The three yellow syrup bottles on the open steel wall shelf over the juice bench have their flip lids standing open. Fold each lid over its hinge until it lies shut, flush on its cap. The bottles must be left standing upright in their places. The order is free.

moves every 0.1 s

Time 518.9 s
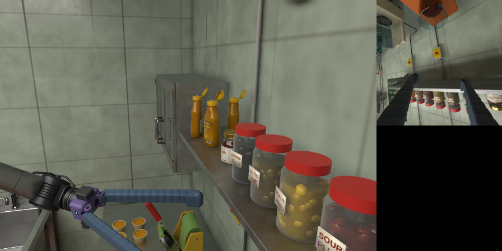C515 R503601385594507467533473590190e328536367

R500499500
R500497500
R500492500e500493500
R499485500e501486500
R499480500e500481500
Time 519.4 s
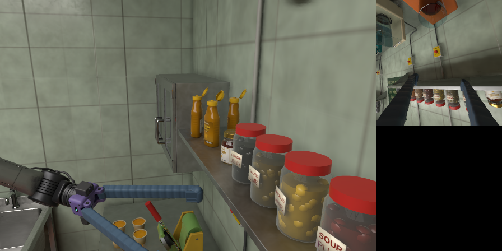C515 R503597385594507467533473590190e328533367

R500476500e498480499
R500474500e498480499
R500477500e499480499
R499479500e500480500
R499480499e500480500
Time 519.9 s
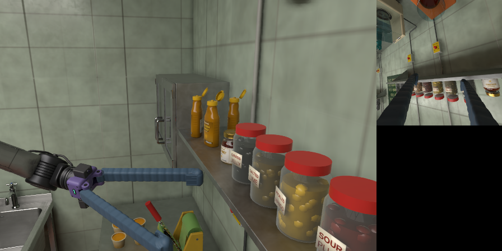C515 R503584386594507467533473590190e327522367

R500479499e501480500
R500478500e501480500
R500479500e501480500
R499479500e501480501
R499480500e501480500
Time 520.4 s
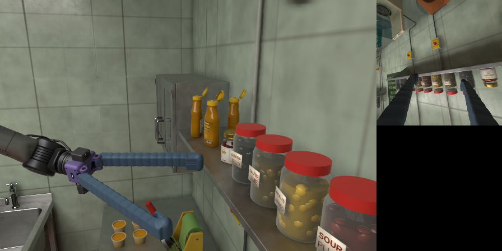C515 R503573386594507467533473590190e327511367

R500479500e501480501
R500479500e501480501
R500480500e501480501
R499483500e503479502
R499489499e504483503
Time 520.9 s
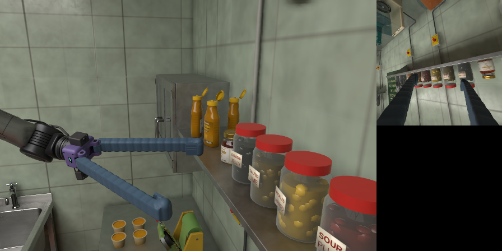C515 R503563385594507467533473590190e327500367

hold
hold
hold
hold
hold
